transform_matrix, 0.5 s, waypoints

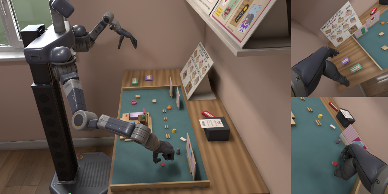R 547 -529 843, 0 0 -100, 89 45 0, 13, tips 17 27 106, 18 67 108, 6 43 75, -10 40 66, -21 39 60. L 367 367 1091, 0 0 -100, -100 0 0, 96, tips 15 12 123, 21 -106 124, 4 -106 125, -13 -107 122, -28 -104 102. Base. Camera 479 -1437 1697, 0 87 -49, 100 -2 -4
right matrix: -0.455 0.891 -0.001 0.547 0.891 0.455 -0.001 -0.529 0.000 -0.001 -1.000 0.843; gripper: 0.013; thumb: 0.017 0.027 0.106; index: 0.018 0.067 0.108; middle: 0.006 0.043 0.075; ring: -0.010 0.040 0.066; little: -0.021 0.039 0.060
left matrix: 0.000 -1.000 -0.003 0.367 -1.000 0.000 -0.001 0.367 0.001 0.003 -1.000 1.091; gripper: 0.096; thumb: 0.015 0.012 0.123; index: 0.021 -0.106 0.124; middle: 0.004 -0.106 0.125; ring: -0.013 -0.107 0.122; little: -0.028 -0.104 0.102
base: 0.000 0.000 0.000

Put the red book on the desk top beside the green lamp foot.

right matrix: -0.443 0.896 0.003 0.544 0.896 0.443 0.005 -0.532 0.003 0.005 -1.000 0.807; ring: -0.010 0.040 0.067; little: -0.021 0.039 0.059
left matrix: 0.000 -1.000 -0.002 0.367 -1.000 0.000 -0.001 0.367 0.001 0.002 -1.000 1.091
